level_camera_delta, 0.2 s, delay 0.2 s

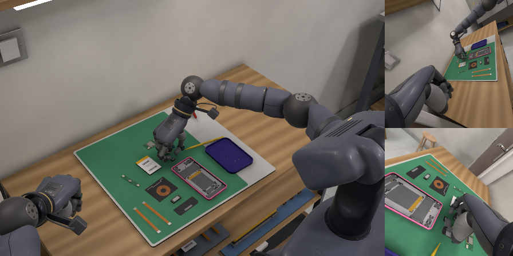R -38 977 977, 3 100 -2, -73 1 -69, 6, tips 18 32 107, 18 62 108, 6 44 74, -10 40 66, -21 39 59. L -234 796 634, 8 96 28, -23 29 -93, 0, tips 21 -44 80, 17 -48 125, 6 -44 74, -10 -40 66, -22 -39 60. Base. Camera 1796, 2 66 75, 100 -2 0

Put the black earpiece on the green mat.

R516449498500511500531t496479509i497522510m500500500r500500499l500500499 L500500500t500500500i500499500m500500500r500500500l500500501 B500500500
